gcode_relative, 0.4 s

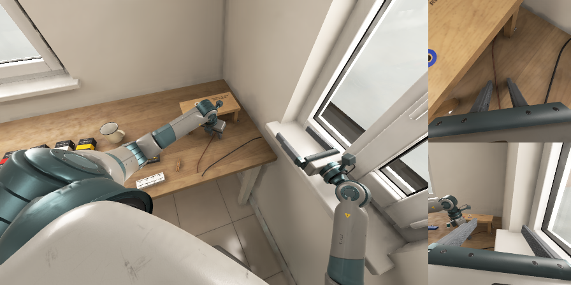R 644 18 999, 61 79 -7, 78 -62 -8, 128. L 642 366 775, 34 4 -94, 11 -99 0, 41. Camera 118 42 1491, 52 33 -79, 54 -84 0

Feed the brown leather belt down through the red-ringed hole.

T1 G91 G1 X-0.3 Y-0.2 Z0.1
T2 G91 G1 X-0.2 Y0.3 Z1.2 A0.0 B0.0 C0.0 S1.4
